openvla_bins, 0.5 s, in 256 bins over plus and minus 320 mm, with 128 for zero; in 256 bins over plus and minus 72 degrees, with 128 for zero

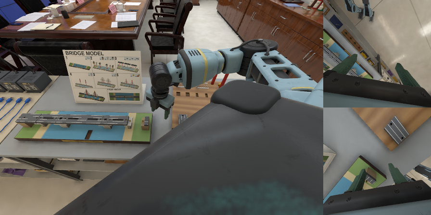R -8 23 585, -1 63 78, 81 46 -36, 64. L -420 157 145, 0 63 78, -79 48 -39, 110. Base. Head -38 51. Camera 1392, 0 -63 -78

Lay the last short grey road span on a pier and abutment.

168 135 141 128 98 89 148 128 128 128 128 128 128 255 128 128 128 128 128
